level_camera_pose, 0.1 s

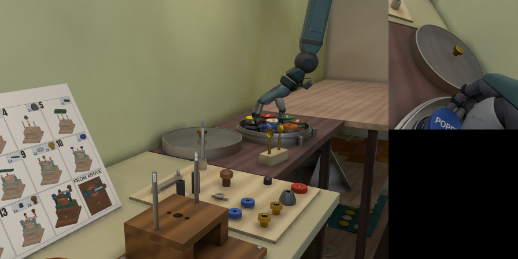R 250 327 1290, 0 100 0, -100 0 7, 44, tips 15 16 124, 24 76 125, 6 76 125. Base. Camera 1250, 0 26 97, 100 1 0
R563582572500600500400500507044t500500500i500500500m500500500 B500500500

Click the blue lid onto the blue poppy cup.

R563584572500600500400500507030t504541486i498478494m500479493
